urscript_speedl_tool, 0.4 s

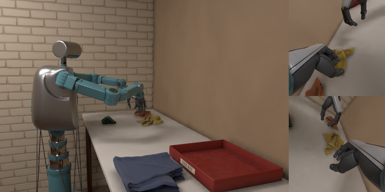R -23 376 1808, 0 100 0, 37 0 93, 24, tips 15 27 125, 21 66 125, 4 67 125. L -97 377 2011, -1 100 0, -98 -1 20, 28, tips 15 -25 124, 21 -68 126, 4 -68 125. Base. Camera 520, 0 14 99, 100 -1 0

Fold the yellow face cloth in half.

speedl(in_tool([0.000, 0.000, 0.000, 0.00, 0.00, 0.00]), a=5) # right
rq_move(190) # right
set_thumb([0.000, 0.000, 0.000]) # right
set_index([0.000, 0.000, 0.000]) # right
set_middle([0.000, 0.000, 0.000]) # right
speedl(in_tool([0.000, 0.000, 0.000, 0.00, 0.00, 0.00]), a=5) # left
rq_move(180) # left
set_thumb([0.000, 0.000, 0.000]) # left
set_index([0.000, 0.000, 0.000]) # left
set_middle([0.000, 0.000, 0.000]) # left
set_base([0.028, 0.176, -0.057])
